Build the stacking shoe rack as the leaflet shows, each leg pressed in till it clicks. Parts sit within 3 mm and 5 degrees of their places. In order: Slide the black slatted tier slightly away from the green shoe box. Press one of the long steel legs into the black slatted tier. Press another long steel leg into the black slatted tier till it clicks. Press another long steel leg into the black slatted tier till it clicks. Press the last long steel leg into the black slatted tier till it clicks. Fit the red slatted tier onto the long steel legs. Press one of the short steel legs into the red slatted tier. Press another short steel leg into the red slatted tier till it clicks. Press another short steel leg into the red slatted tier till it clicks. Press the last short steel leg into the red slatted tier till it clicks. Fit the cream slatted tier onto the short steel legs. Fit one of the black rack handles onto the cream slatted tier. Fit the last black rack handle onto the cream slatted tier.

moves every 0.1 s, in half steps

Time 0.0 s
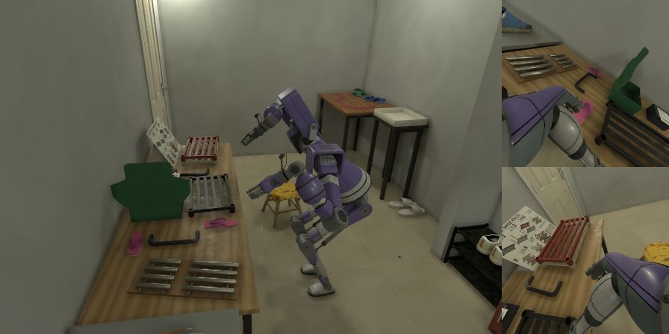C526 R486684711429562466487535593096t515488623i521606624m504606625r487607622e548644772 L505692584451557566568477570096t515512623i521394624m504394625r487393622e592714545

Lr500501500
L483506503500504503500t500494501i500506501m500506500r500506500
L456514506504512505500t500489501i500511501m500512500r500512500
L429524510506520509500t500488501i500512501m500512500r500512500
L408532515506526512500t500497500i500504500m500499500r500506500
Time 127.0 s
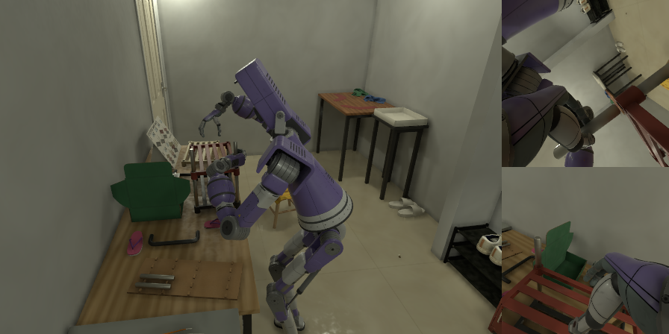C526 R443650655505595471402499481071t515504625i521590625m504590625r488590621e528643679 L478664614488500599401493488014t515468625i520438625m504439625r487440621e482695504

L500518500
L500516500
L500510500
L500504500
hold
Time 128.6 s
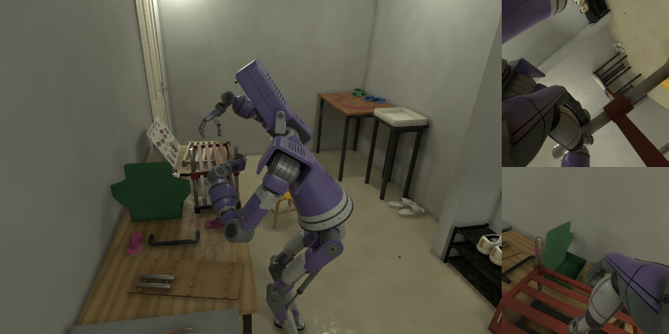C526 R444650655505595471402499481071t515504625i521590625m504590625r488590621e528643679 L479670614488498599401493487012t512467624i520439625m506439625r488440621e485697503

L498526499
hold
hold
hold
L500508500t506467486i501518493m500509496r500504499
L500496500t501500500i500501500m500501500r500501500
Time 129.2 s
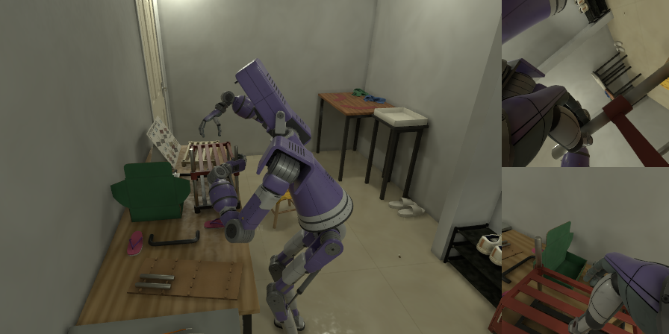C526 R444650655505595471402499481071t515504625i521590625m504590625r488590621e528643679 L479670614487498599401493487013t511467624i520439625m505439625r487440621e485698503

L500496500t500501500i499499500m500499500r500499500
L501498498t499501500i499498500m500498500r500498500
Lt499500499m500498499r500497500
Lt499501499i500498500m500497500r500497500
Lt501508499i500492500m500492500r500492500
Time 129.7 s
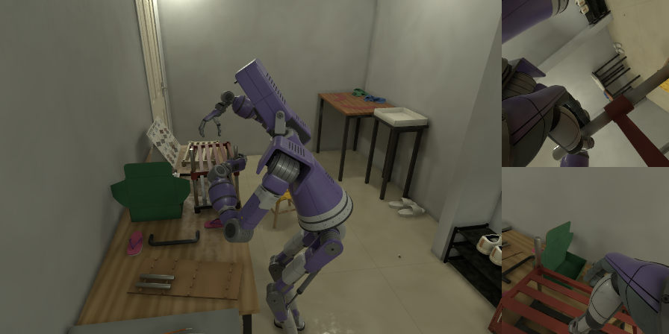C526 R443650655505595471402499481071t515504625i521590625m504590625r488590621e528643679 L479669613488500599401493488020t512471624i519436626m505436625r487437621e485697503

L501498496t502508500i501493500
L503488475t503505500i501496500m499497500
L505480449498498499500t502500501i501500500r500499500
L497494426493494493500i501501500
L486516413486486485500t501498500
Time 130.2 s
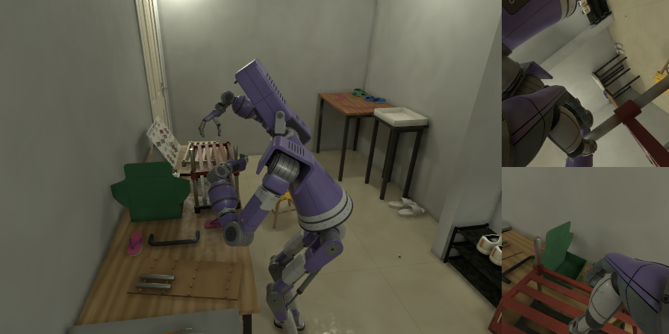C526 R443650655505595471402499481071t515504625i521590625m504590625r488590621e528643679 L479667604485503599401495485031t514477625i520430626m504431625r487430621e486697494

L477534419482482480500
L472546430480480476500
L468554435479478475500
L470552436479478475500
L466554434477478474500
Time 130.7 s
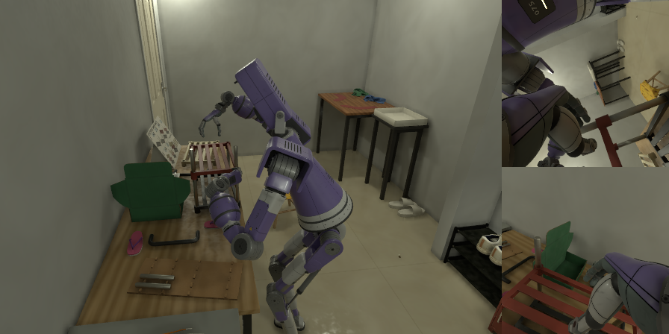C526 R443650655505595471402499481071t515504625i521590625m504590625r488590621e528643679 L472678586472522593405509469030t515476624i521431626m504431625r487430621e495694474

L468552435478480476500
L467554437478478476500e522472442
L467554437478478476500
L467554437479478475500
L467552437479478475500
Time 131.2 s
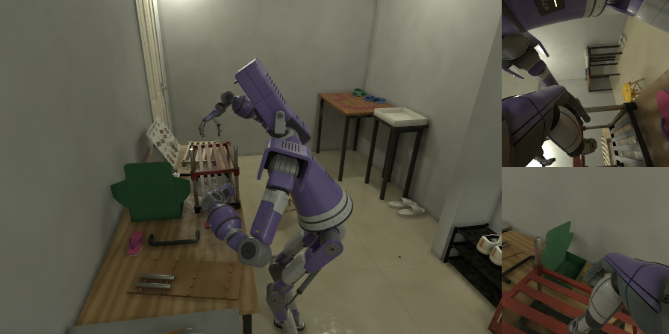C526 R443650655505595471402499481071t515504625i521590625m504590625r488590621e528643679 L462695566462550578419523446030t515476624i521431626m504431625r487430621e501688459

L469552438478480476500
L467552437478480476500
L467554437478478476500
L466552438478478476500
L470544449482482480500
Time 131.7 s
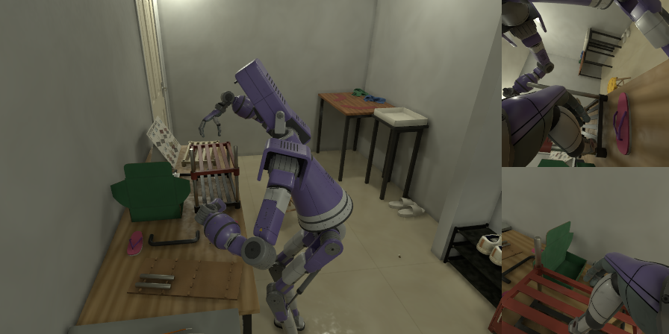C526 R443650655505595471402499481071t515504625i521590625m504590625r488590621e528643679 L453710549462572558437526427030t515476624i521431626m504431625r487430621e504681452

L478532462486486485500
L488518479491492491500
hold
hold
L502500501
hold
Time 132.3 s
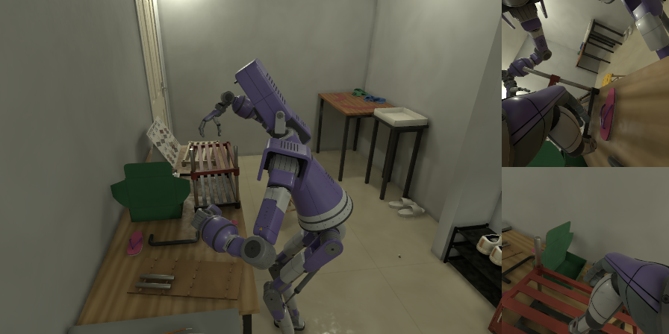C526 R443650655505595471402499481071t515504625i521590625m504590625r488590621e528643679 L451715543464578551444525421030t515476624i521431626m504431625r487430621e504680450

hold
B504501500
B516504499
B530508497
R491504499498500499500 B538510496
B535509497
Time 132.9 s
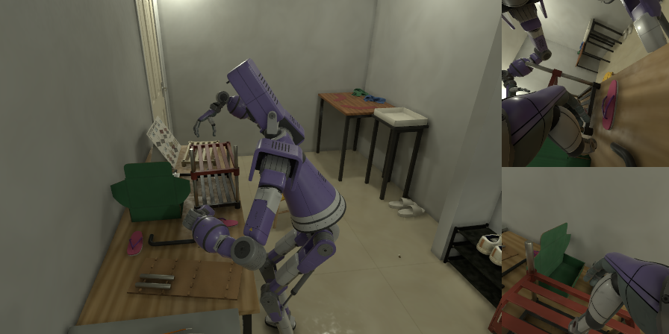C526 R434650654504595470402499481071t515504625i521589625m504590625r488590621e518643678 L440715543465578551443525422030t515476624i521431626m504431625r487430621e493680449

B521506498
hold
hold
hold
hold
